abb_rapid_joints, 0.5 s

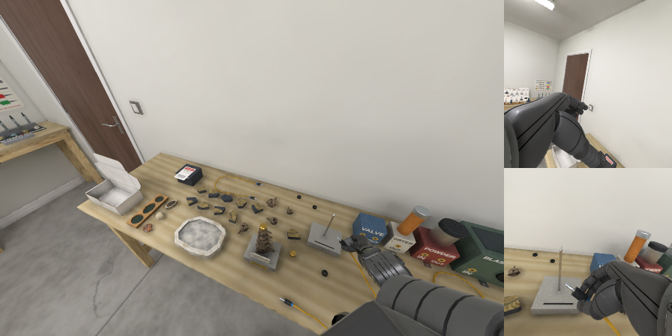R joints -51 20 33 132 7 -54 85, 267 -465 1004, 45 11 -89, 27 -96 2, 9, tips 13 28 104, 20 51 105, 6 49 105, -9 35 47, -18 35 43. L joints 113 74 -62 115 82 -65 87, 483 252 1574, 52 -68 -53, -86 -43 -29, 81, tips 13 10 103, 18 -89 104, 3 -89 105, -11 -90 102, -24 -88 86. Torso joints 914. Base. Head -24 38. Camera 130 -36 1596, 71 -32 -62, -41 -91 0
T_ROB_R: MoveAbsJ [-50.9,19.9,33.3,131.9,7.1,-53.8,84.8], vmax, fine, tool0;
T_ROB_R: g_MoveTo 9.1;
T_ROB_R: Set_thumb [12.6,28.4,104.4];
T_ROB_R: Set_index [20.2,51.0,105.1];
T_ROB_R: Set_middle [5.5,49.2,105.3];
T_ROB_R: Set_ring [-8.8,35.1,47.1];
T_ROB_R: Set_little [-18.3,35.1,42.9];
T_ROB_L: MoveAbsJ [113.0,74.0,-62.4,114.9,81.8,-64.6,86.9], vmax, fine, tool0;
T_ROB_L: g_MoveTo 80.6;
T_ROB_L: Set_thumb [12.6,10.3,103.3];
T_ROB_L: Set_index [17.8,-89.0,104.3];
T_ROB_L: Set_middle [3.4,-89.5,105.3];
T_ROB_L: Set_ring [-10.6,-90.1,102.1];
T_ROB_L: Set_little [-23.6,-87.9,85.7];
Set_torso [913.6];
Set_base [0.0,0.0,0.0];
Set_head [-24.3,38.4];

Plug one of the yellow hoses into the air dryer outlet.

T_ROB_R: MoveAbsJ [-45.7,18.9,45.3,123.5,19.7,-71.1,98.1], vmax, fine, tool0;
T_ROB_R: g_MoveTo 0.0;
T_ROB_R: Set_thumb [13.6,42.4,99.4];
T_ROB_R: Set_index [19.1,44.5,103.1];
T_ROB_R: Set_middle [5.2,41.7,102.4];
T_ROB_R: Set_ring [-9.0,35.1,47.2];
T_ROB_R: Set_little [-17.8,34.4,43.3];
T_ROB_L: MoveAbsJ [112.9,74.1,-62.4,115.1,81.7,-64.4,86.9], vmax, fine, tool0;
Set_torso [914.7];
Set_base [-0.1,0.0,0.0];
